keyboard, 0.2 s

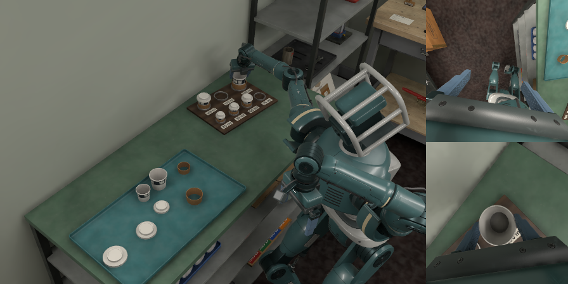R 161 1340 1956, -10 90 42, 98 0 21, 72. L 245 994 807, 0 100 0, -44 0 90, 110. Base. Camera 1422, 2 67 74, 100 -2 0

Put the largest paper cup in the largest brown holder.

R> f2 x1
